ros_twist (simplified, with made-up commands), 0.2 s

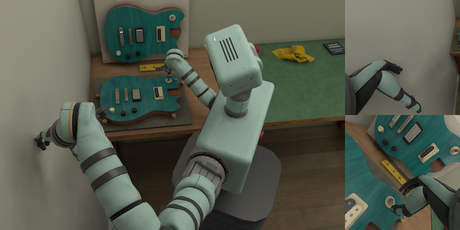R 406 -467 92, 0 0 -100, 51 -86 0, 38, tips 13 14 104, 18 65 105, 3 65 105. L 347 344 544, 0 0 -100, -100 0 0, 81, tips 13 10 103, 18 -89 104, 4 -90 105. Base. Camera -67 665 1223, 24 -60 -76, -92 -39 2

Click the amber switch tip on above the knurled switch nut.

right_twist: {linear: {x: -0.041, y: 0.039, z: 0.004}, angular: {x: 0.00, y: 0.00, z: 0.00}}
right_gripper: {position: 0.039}
right_thumb: {thumb_x: 0.000, thumb_y: 0.000, thumb_z: 0.000}
right_index: {index_x: 0.000, index_y: 0.000, index_z: 0.000}
right_middle: {middle_x: 0.000, middle_y: 0.000, middle_z: 0.000}
left_twist: {linear: {x: 0.000, y: 0.000, z: 0.000}, angular: {x: 0.00, y: 0.00, z: 0.00}}
left_gripper: {position: 0.081}
left_thumb: {thumb_x: 0.000, thumb_y: 0.000, thumb_z: 0.000}
left_index: {index_x: 0.000, index_y: 0.000, index_z: 0.000}
left_middle: {middle_x: 0.000, middle_y: 0.000, middle_z: 0.000}
cmd_vel: {linear: {x: 0.000, y: 0.000}, angular: {z: 0.00}}
